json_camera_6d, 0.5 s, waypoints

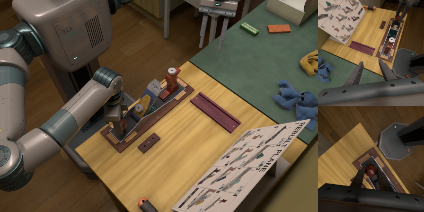R -143 71 1041, 3 56 83, 1 -83 56, 40. L 194 -227 1066, -12 88 45, -96 -21 17, 58. Base. Camera 959, -3 -55 -83
{"right": {"position": [-0.143, 0.071, 1.041], "rotation": [-1.000, 0.003, 0.030, 0.014, -0.831, 0.556], "gripper": 0.040}, "left": {"position": [0.194, -0.227, 1.066], "rotation": [-0.249, 0.417, -0.874, -0.962, -0.215, 0.171], "gripper": 0.058}, "base": [0.000, 0.000, 0.000]}

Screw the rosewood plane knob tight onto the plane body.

{"right": {"position": [-0.142, 0.070, 1.042], "rotation": [-0.336, -0.777, 0.532, 0.941, -0.291, 0.169], "gripper": 0.031}, "left": {"position": [0.194, -0.227, 1.066], "rotation": [-0.249, 0.417, -0.874, -0.962, -0.215, 0.171], "gripper": 0.058}, "base": [0.000, 0.000, 0.000]}
